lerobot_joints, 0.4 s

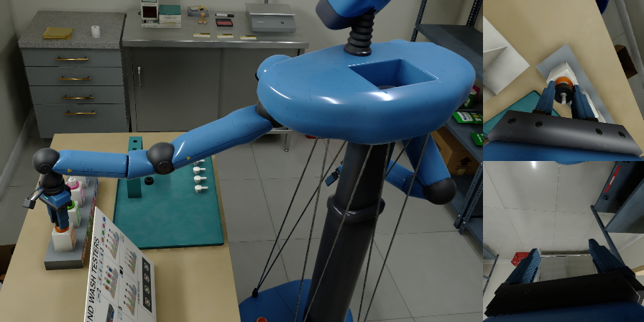R joints -4 -60 143 -3 -52 6, 211 -215 18, 52 0 -85, 0 100 0, 94. L joints 78 60 40 0 -101 -141, 212 855 149, -1 0 -100, 89 46 0, 33. Torso joints 683. Base. Camera -945 868 1160, 72 -39 -58, -43 -90 7
{"right_j1.pos": -4.4, "right_j2.pos": -60.1, "right_j3.pos": 143.1, "right_j4.pos": -3.1, "right_j5.pos": -51.7, "right_j6.pos": 5.7, "right_grip.pos": 100, "left_j1.pos": 78.2, "left_j2.pos": 60.5, "left_j3.pos": 40.1, "left_j4.pos": -0.4, "left_j5.pos": -100.5, "left_j6.pos": -141.2, "left_grip.pos": 35, "t1.pos": 682.8, "forward.pos": 0.0, "left.pos": 0.0, "turn_left.pos": 0.0}

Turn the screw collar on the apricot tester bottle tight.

{"right_j1.pos": -4.4, "right_j2.pos": -60.1, "right_j3.pos": 143.1, "right_j4.pos": -3.1, "right_j5.pos": -51.7, "right_j6.pos": 5.7, "right_grip.pos": 100, "left_j1.pos": 78.1, "left_j2.pos": 60.4, "left_j3.pos": 40.3, "left_j4.pos": -0.4, "left_j5.pos": -100.5, "left_j6.pos": -166.5, "left_grip.pos": 0, "t1.pos": 682.8, "forward.pos": 0.0, "left.pos": 0.0, "turn_left.pos": 0.0}
